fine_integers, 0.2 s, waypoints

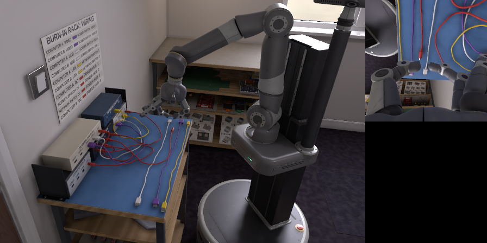R 409 -208 79, 9 -6 -99, 90 -43 10, 16, tips 0 -24 158, 30 123 159, 0 15 160, -30 121 161. Base. Camera 811 855 756, -34 -78 -52, -92 38 3
40946,-20815,7880,25726,16279,668,1631,0,-2419,15791,3034,12279,15877,0,1542,15984,-3034,12066,16059,0,0,0

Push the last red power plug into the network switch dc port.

40354,-20918,6333,26106,15787,784,1167,0,-1920,15793,3034,12552,15616,0,1528,15992,-3034,12427,15721,-8,0,4
